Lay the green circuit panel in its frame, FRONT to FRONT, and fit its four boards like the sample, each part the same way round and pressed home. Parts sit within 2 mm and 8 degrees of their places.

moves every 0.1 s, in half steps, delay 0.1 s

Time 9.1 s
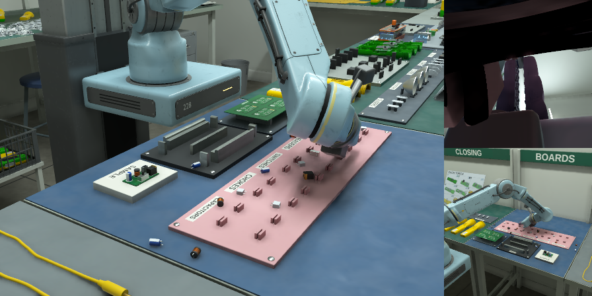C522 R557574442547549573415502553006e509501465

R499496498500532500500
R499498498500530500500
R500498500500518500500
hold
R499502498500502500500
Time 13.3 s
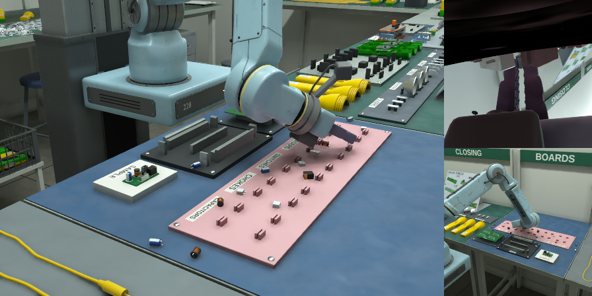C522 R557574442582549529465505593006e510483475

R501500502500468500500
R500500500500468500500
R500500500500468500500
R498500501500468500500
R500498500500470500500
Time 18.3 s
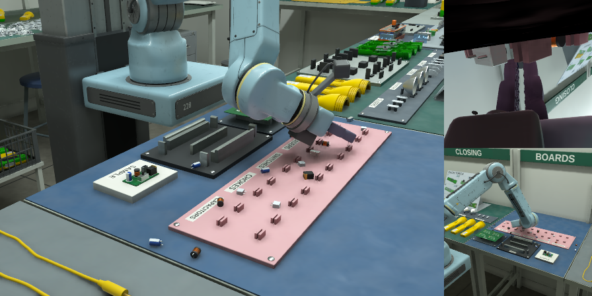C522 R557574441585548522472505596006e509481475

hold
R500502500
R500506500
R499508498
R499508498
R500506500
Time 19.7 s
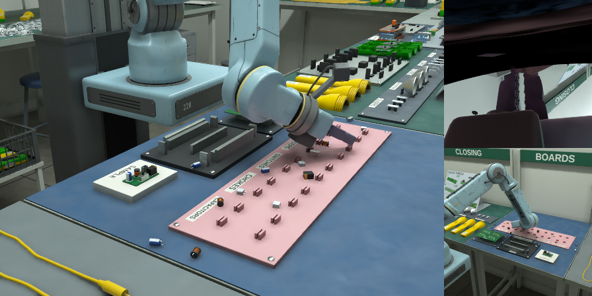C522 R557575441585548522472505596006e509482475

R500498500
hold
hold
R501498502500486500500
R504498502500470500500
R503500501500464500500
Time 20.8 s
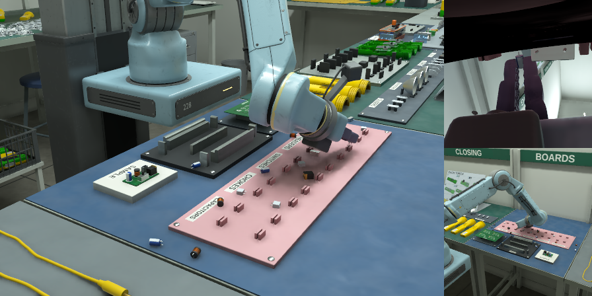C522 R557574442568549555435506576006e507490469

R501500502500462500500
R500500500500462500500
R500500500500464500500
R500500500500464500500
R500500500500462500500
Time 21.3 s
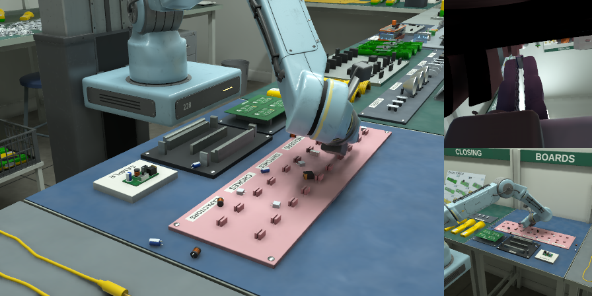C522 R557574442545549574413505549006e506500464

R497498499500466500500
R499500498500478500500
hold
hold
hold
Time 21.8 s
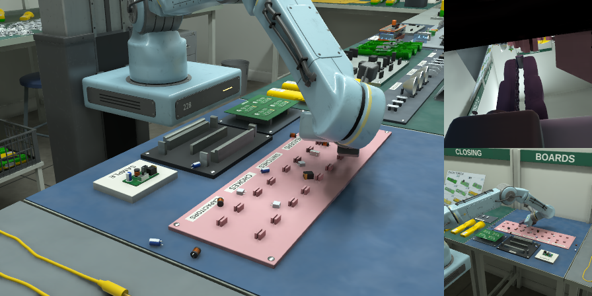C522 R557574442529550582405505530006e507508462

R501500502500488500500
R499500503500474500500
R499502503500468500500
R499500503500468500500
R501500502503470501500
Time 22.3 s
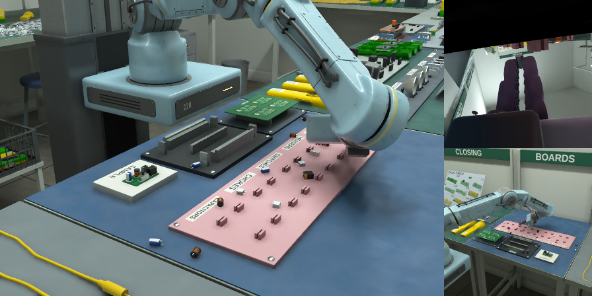C522 R557574443514550586401505512006e509514461

R501500502503472501500
R500504504501478502500
R501504509501484502500e498534494
R502504506500488500500e485528491
R497498495e480522487
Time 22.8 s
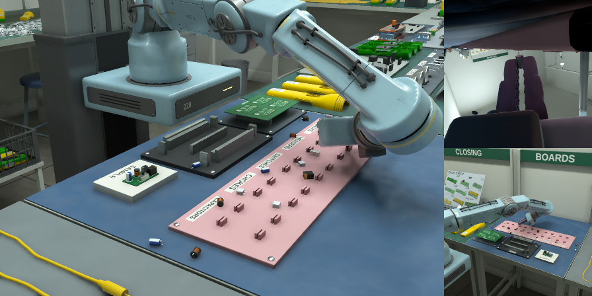C522 R557574444495548587400505492006e511527461

R498496494497498499500e485512491
R498498497e491504494
hold
hold
hold
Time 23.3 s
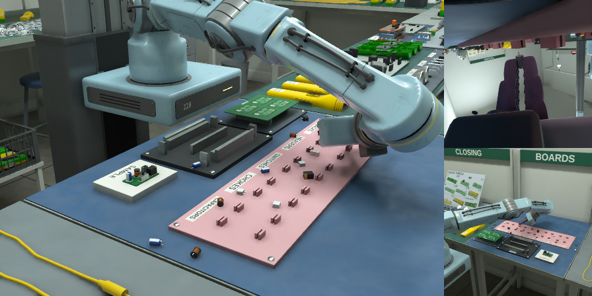C522 R556574443494550587401505490006e508530459

R500500500500508500500
R500500500501518502500e465474486
R501500497501526502500
R501500497499534503500
R501498497499540503500
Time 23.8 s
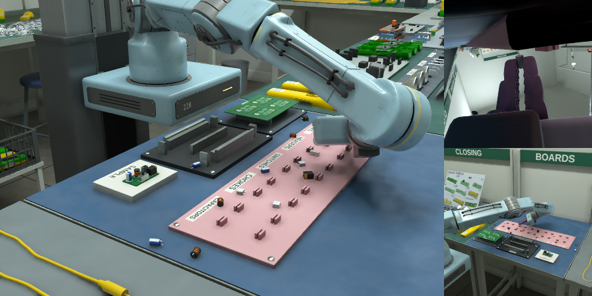C522 R557574443506549587400504505006e502526456

R501498497500542504500e440452484
R501500497502540503500
R500500496502534503500
R498500497501526502500
R500502500501516502500
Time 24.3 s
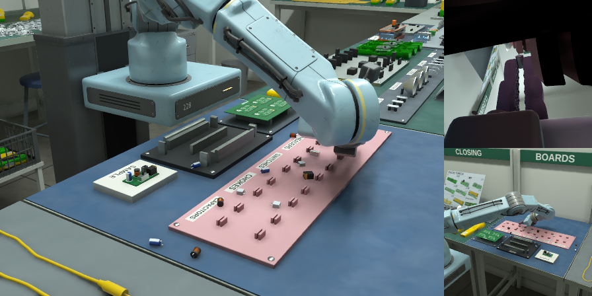C522 R557574442534549581408500538006e487515452

hold
hold
R499500498
hold
hold
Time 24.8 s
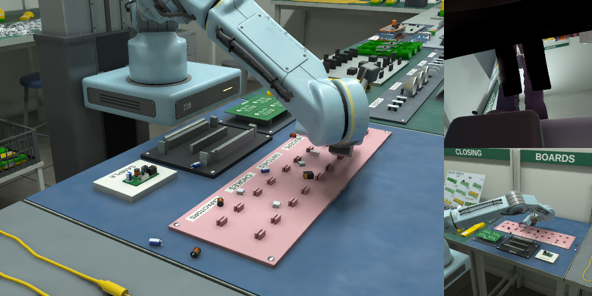C522 R557574442537548579410500543006e484513452

R500502500
R500506500498502501500
R499508498
R499508498
R500508500
hold
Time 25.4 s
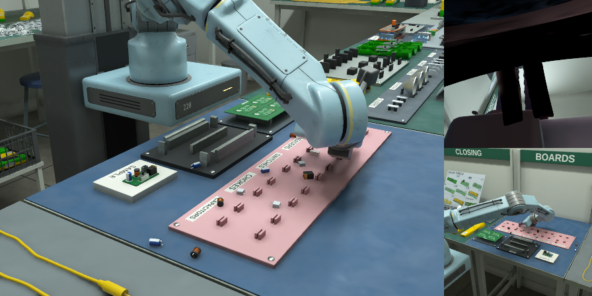C522 R557575442538549578410500544006e484513452

hold
R502500499500500500510
R502500499500502500507
R502500499
hold
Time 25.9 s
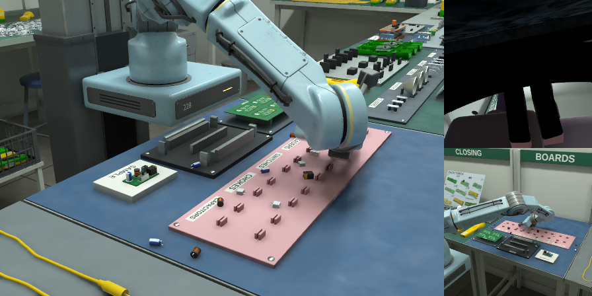C522 R557576442538549578410500544013e484514452

hold
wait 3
R502486499
R502472499
R495454503496502505500
R484444508495508510503
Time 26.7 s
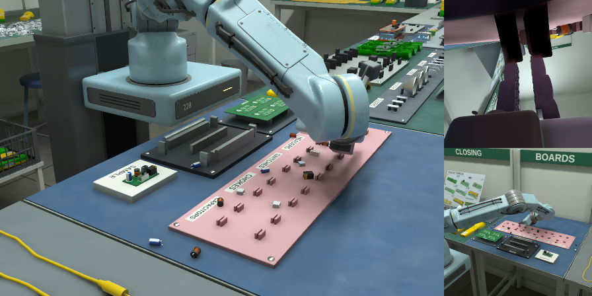C522 R557572442538550578410500544013e484512452

R469450518488516519500
R454468524488522529500
R446480527489526535500e469400536
R446490527493526538500e479416537
R448496526497528540500e491428539
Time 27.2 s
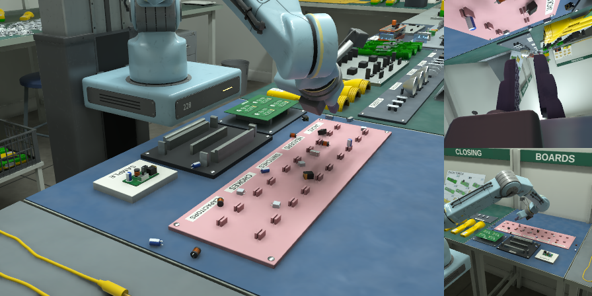C522 R546562447538566565422485561016e476487459

R446496527502530541500e499436539
R446498527510530541500e503450534
R448498526514532541500e502460529
R449498528517534539500
R447496529522536538500
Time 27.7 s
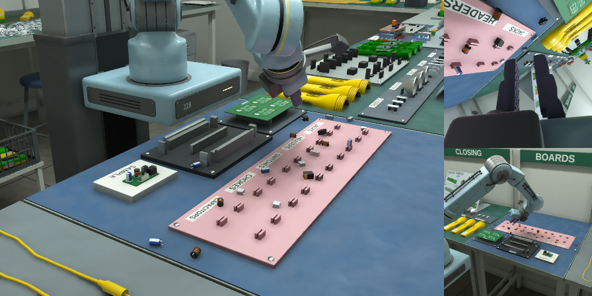C522 R532561454529575560454456577016e475471468

R448498526527538535500
R448498526532540532500
R448498526534542528500
R449500528538542526500
R449508532542546521500
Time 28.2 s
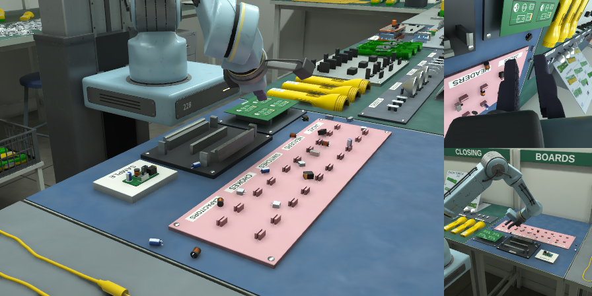C522 R518561461531566569501428569016e473466472

R455520531538544516500e462518481
R472538530528532511500
R488556526518520505500
R501554521508508502500
R504540514
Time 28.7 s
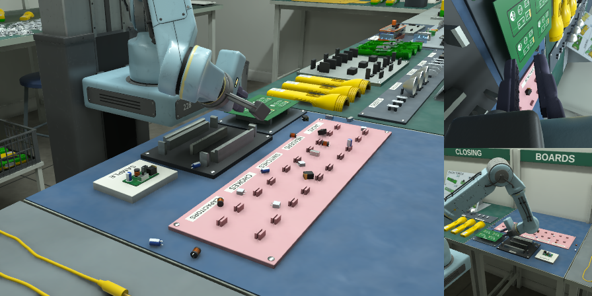C522 R510570469546551573527414543016e467472467

R504522507500500500500
hold
hold
hold
R507506507
R512514519
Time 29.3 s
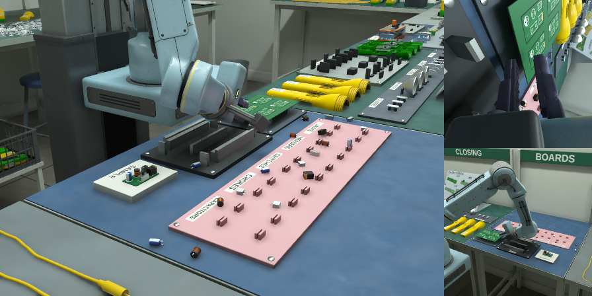C522 R510574470546550573527414542016e468476464

R513514520
R510510515
R506498510503500498500
R503488505507500496500
R501478502511500491500
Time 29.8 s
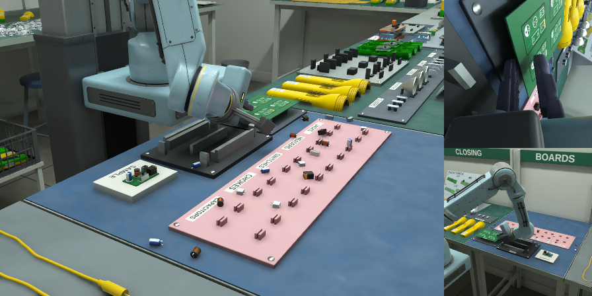C522 R513577474546549573527413542016e470477464

R501472502516500488500
R502472503520500487500
R505472504520500487500e474516488
R502478503515500490500
R501486502510500494500
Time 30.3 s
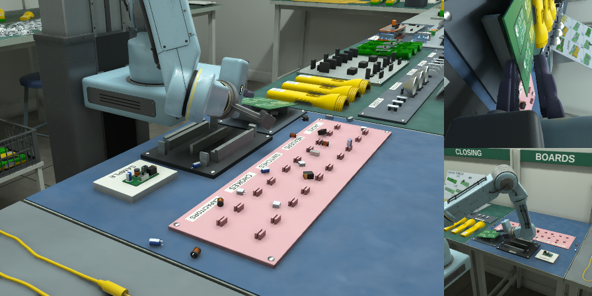C522 R514570475551533580518406528016e465479462

R501494502
hold
hold
R500500500500500500484
hold
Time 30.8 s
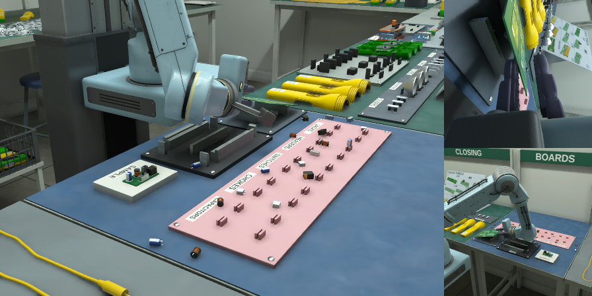C522 R514568475551528581515404524016e463480461

hold
hold
hold
hold
hold
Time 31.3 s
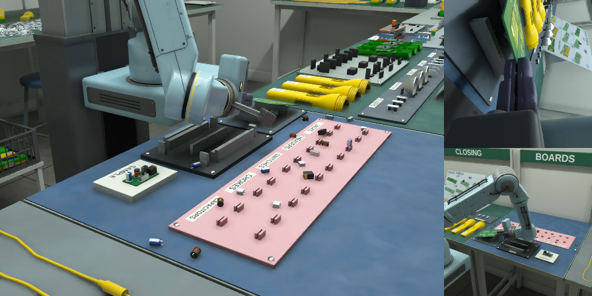C522 R514568475551528581515404524000e463480461

hold
R501490502
R501478502
R498462497
R490452485502500499500
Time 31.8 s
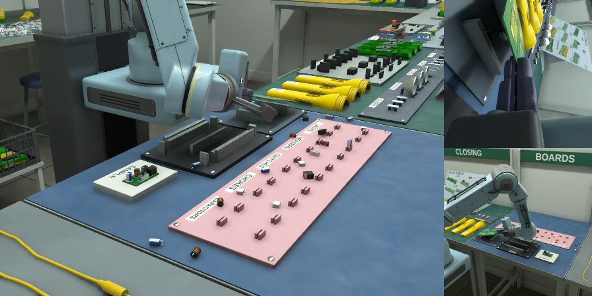C522 R514565476551529581515404524000e463478462

R474456459
R458470437
R449484423e458518489
R447494420e455530481
R449498419e458538479
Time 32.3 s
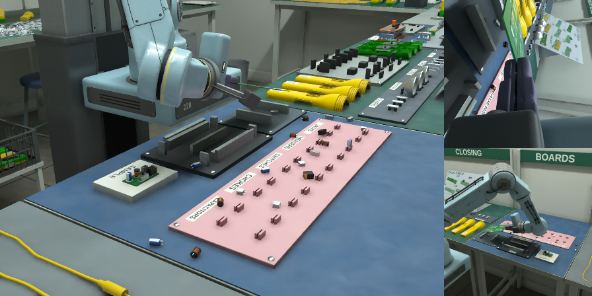C522 R504556461551528581515404524000e456476464

R450498421e464540480
R448500422e464546480
R449502423e466550479
R455512429e471556476
R466524446e479556478
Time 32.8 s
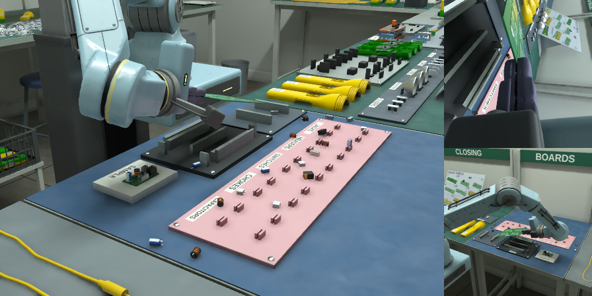C522 R490556439551528581515404524000e446488458

R481534470
R494534490
R502522499
hold
R501500502
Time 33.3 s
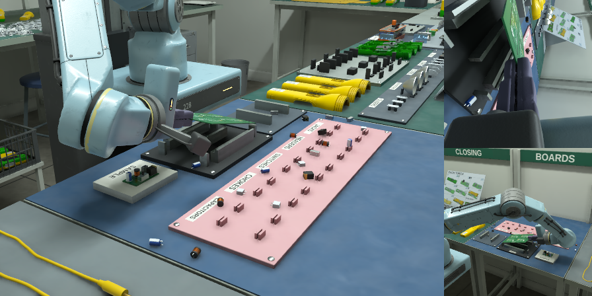C522 R487563433551528581515404524000e443498454

hold
R500500500
R499504498
R498508497501500502500
R498510497
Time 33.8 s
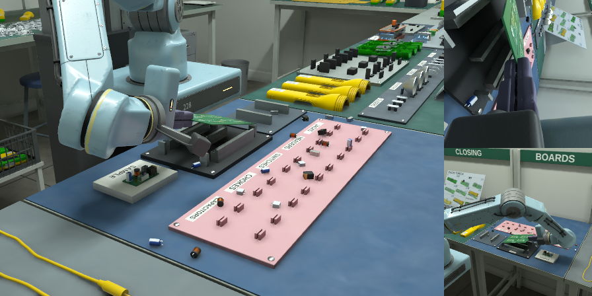C522 R487563433551528581515404524000e443498454

R500510500
R501510502
R500508500500500500510
hold
hold
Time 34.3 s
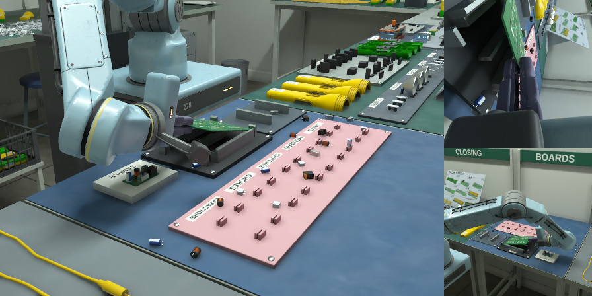C522 R487566433551528581516404523008e444500453

hold
R500502500498500501500
R499510498495500503500
R498518497490500506500
R495526496485500510500
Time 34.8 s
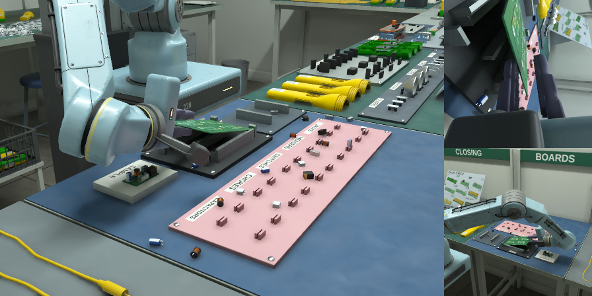C522 R487567433551531580517405526016e444500453

R495526496483500511500
R498526497483500511500
R501526497485500510500
R499520498488500507500
R497514499492500505500
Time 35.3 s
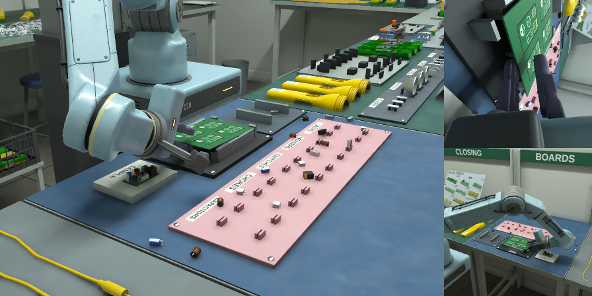C522 R486574432547547575525412539016e448497454

R499510498495500503500
R499508498497500502500
hold
R500502500
hold
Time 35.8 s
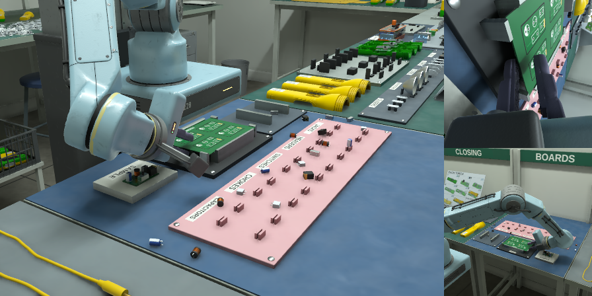C522 R486576432546551573527414542016e449496454

hold
hold
R493490488
R485482476e486506500
R484478475
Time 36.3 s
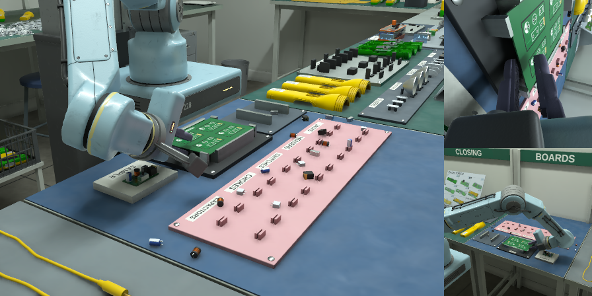C522 R485575430546551573527414542016e449496454

R488476481
R494474490
R501474497498500501497
R523476502492500505500
R550478508483500511500
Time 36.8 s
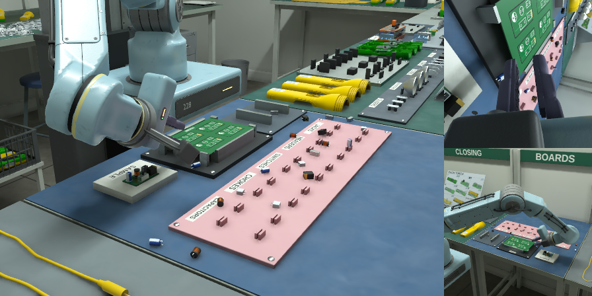C522 R483569427546552572528415544013e447495454

R577486513473500517500
R593496517466500521500
R604502519465500522500e584434539
R604506519463500524500e583444542
R603508517463500524500
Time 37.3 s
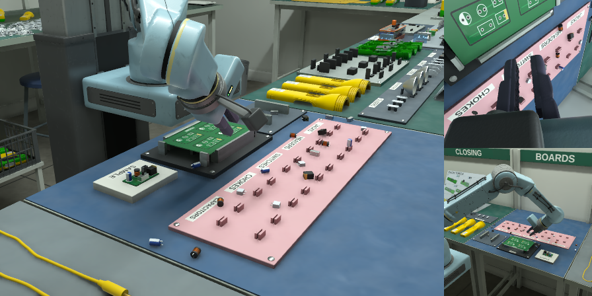C522 R506567431535576554541435564013e464478462

R606506518463500524500
R606506518463500524500
R604506519463500524500
R604508519463500524500
R596508517465500522500
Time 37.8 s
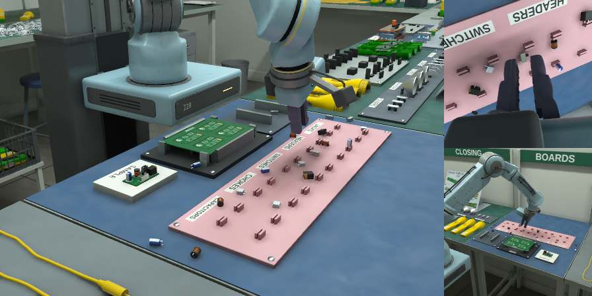C522 R535569437516596524552471581013e491468476

R588508515468500520500
R572512513475500516500e574510543
R550518508481500512500
R529522505488500507500
R514514503
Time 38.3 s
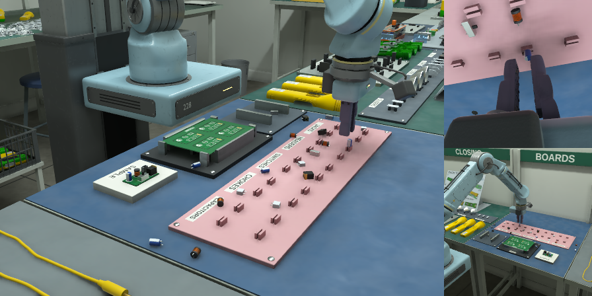C522 R554572441501600501554499584013e513469489

hold
R499500498
hold
R500502500
R501508502500498500500
R503514501500496500500
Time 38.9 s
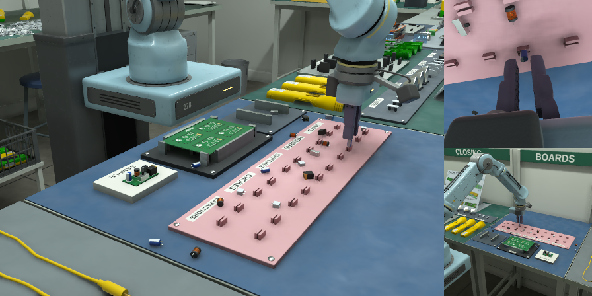C522 R555573441501600499554500584013e515471490

R503516501
R500512500
hold
R500502500
R500502500500500500487
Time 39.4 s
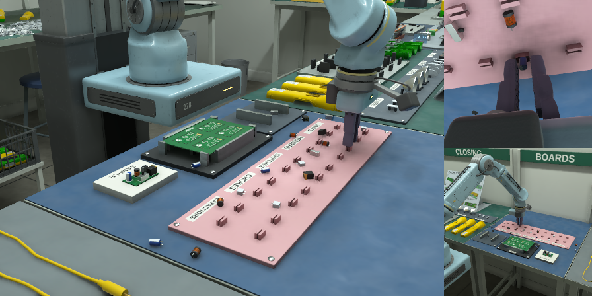C522 R556576441501600499553500585013e516472489

hold
hold
hold
hold
hold
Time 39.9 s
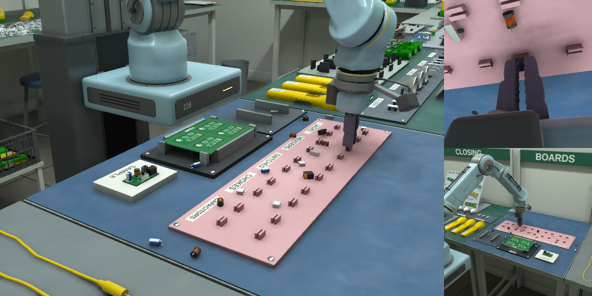C522 R556577441501600499553500585006e516472489

hold
hold
R500490500
R496480500
R474472504
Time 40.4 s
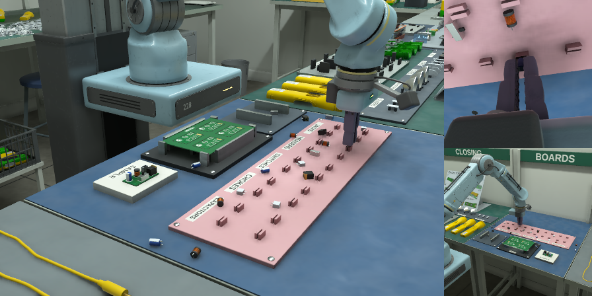C522 R556575441501600499553500585006e516472489

R448470507
R417476510
R394484512
R386492515501502502500e434456501
R385494516
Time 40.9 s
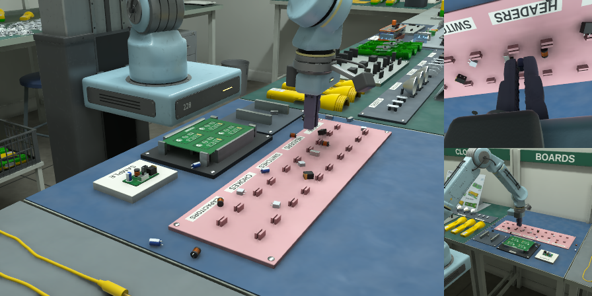C522 R536569443501600499553500585006e506462492

R383496517500502500500
R386496515
R400500514
R418504512
R443514508
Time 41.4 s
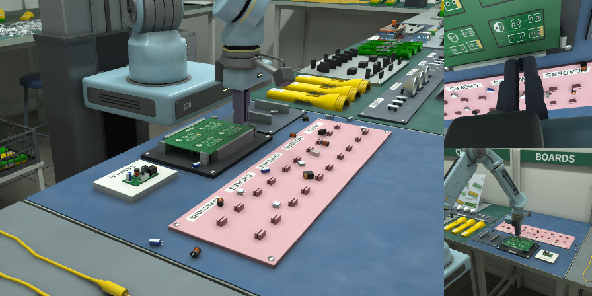C522 R507569446501600499553501584006e489453492

R466520503
R487516501
hold
hold
hold
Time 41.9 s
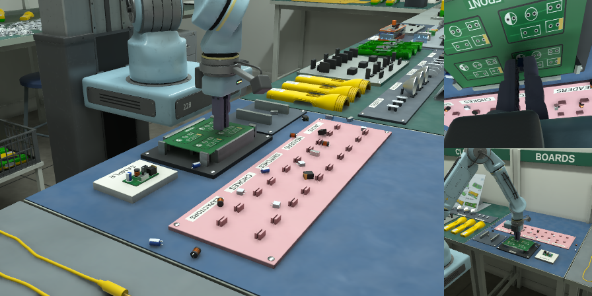C522 R500572447500600499554501584006e485453490

R502500499500502500500
R500502500502502499500
R500506500
R500506500
R500506500
R500506500
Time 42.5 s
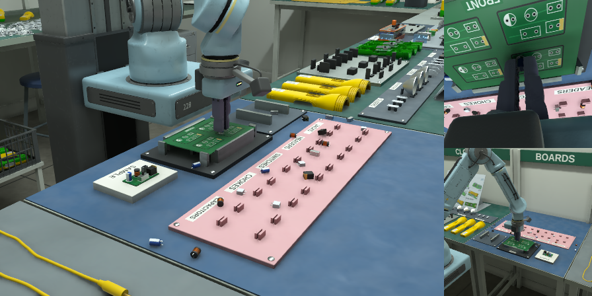C522 R500573447501600500554500584006e485453489

R500506500
R500506500
R500506500
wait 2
R499502498
R499500498500500500510
R499500498500500500505
hold
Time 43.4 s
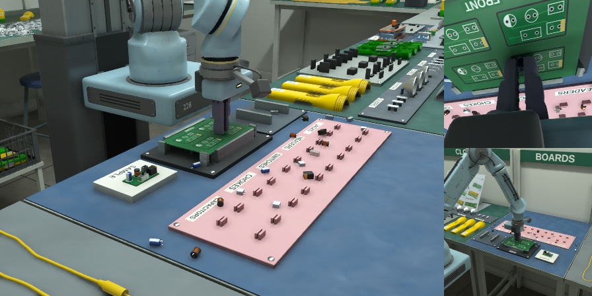C522 R500574447501600500554500584007e485454489

hold
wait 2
R502490499
R499476498
R499462498e485480521
R500454500e484476527
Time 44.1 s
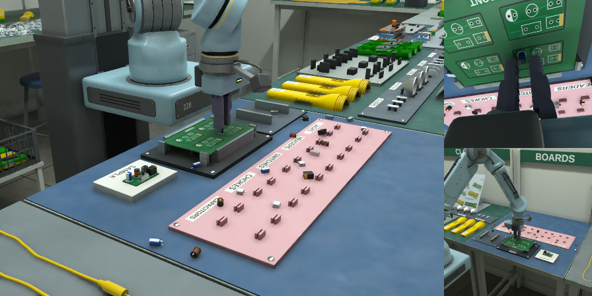C522 R500570447501600500554500584011e485453490

R500456500e487478527
R500464500
R500480500
hold
hold
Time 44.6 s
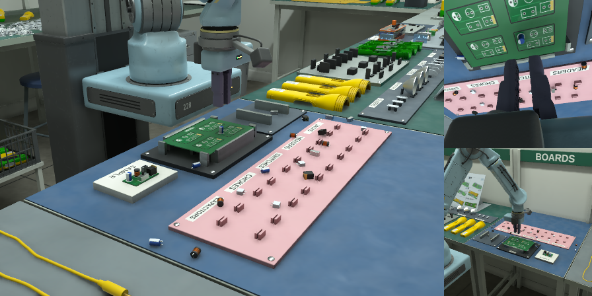C522 R500561447501600500554500584011e482448496

hold
B500496500
B500485500
B500471500
B500457500
B500449500
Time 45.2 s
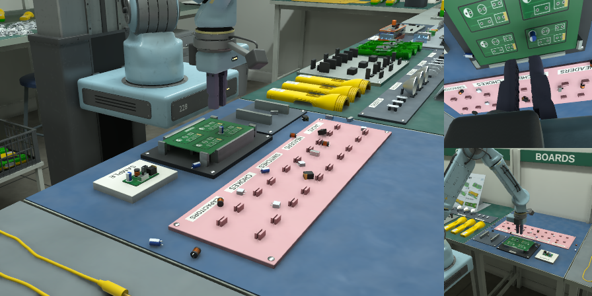C522 R497561442501600500554500584011e478448491

B500446500
B500448500
B500457500
B500470500
B500486500
